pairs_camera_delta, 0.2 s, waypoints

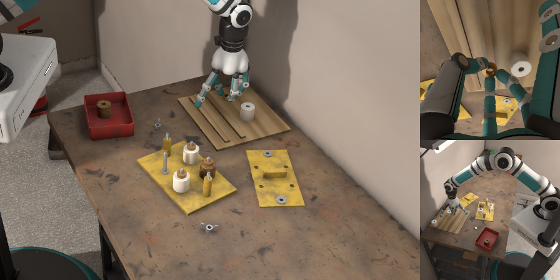R 47 -130 1546, -7 78 62, 82 41 -41, 19, tips 0 -17 147, 93 -30 143, 10 14 147, -11 14 146, -95 -31 143. Base. Camera 948, 7 -78 -62

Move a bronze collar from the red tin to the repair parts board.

position x=+45 y=+0 z=+4 rotation rx=+0.1 ry=+0.3 rz=-0.4 grip=-15 thumb thumb_x=+0 thumb_y=+5 thumb_z=-3 index index_x=+0 index_y=+0 index_z=+0 middle middle_x=-2 middle_y=-4 middle_z=-2 ring ring_x=+3 ring_y=-3 ring_z=-2 little little_x=+0 little_y=+0 little_z=+0 | base forward=+0 left=+0 turn_left=+0.0
